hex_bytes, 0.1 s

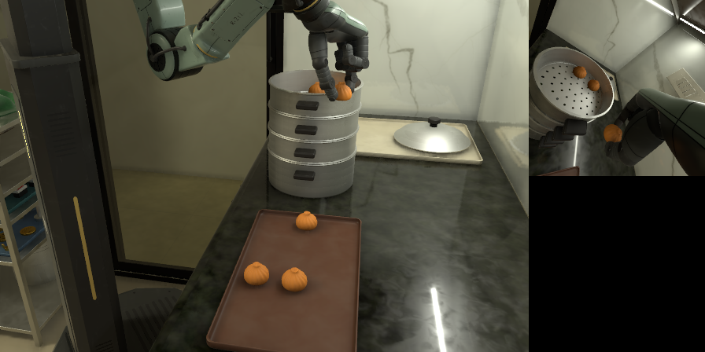R 145 255 905, 19 97 -12, 71 -5 70, 18, tips 20 31 148, 20 82 149, 8 53 78, -13 50 69. Base. Camera 1336, 0 44 90, 100 0 0

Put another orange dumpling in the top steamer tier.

8AB8E078D800800800F95800800800800800800800800800800800800800800800
